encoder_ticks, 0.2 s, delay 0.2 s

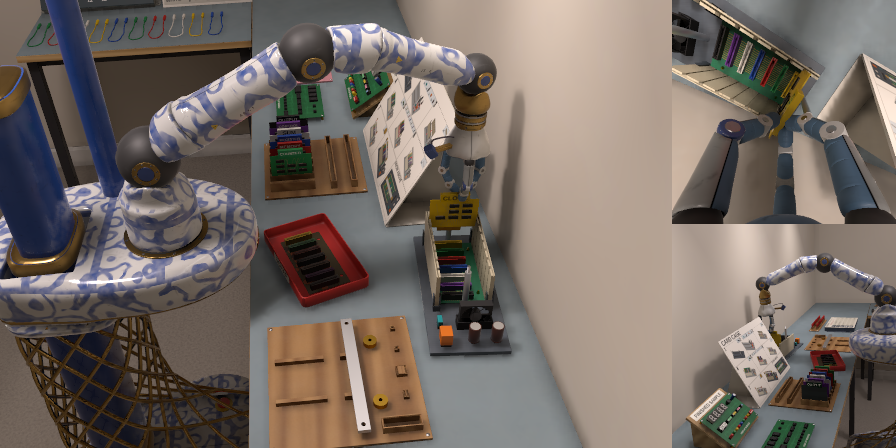R joints -1 54 12 60 -14 71 -71, 648 58 158, -4 -8 -100, 8 99 -8, 5, tips 0 -13 147, 7 6 144, -6 6 144. Torso joints 576. Base. Camera 320 -1063 1003, 5 78 -63, 100 -9 -3
2031,2660,2183,2729,1885,2852,1238,5,0,-13,147,7,6,144,-6,6,144,576,0,0,2048

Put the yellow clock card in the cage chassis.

2030,2690,2179,2748,1880,2803,1245,0,0,-3,142,1,-1,140,1,-2,139,576,0,0,2048
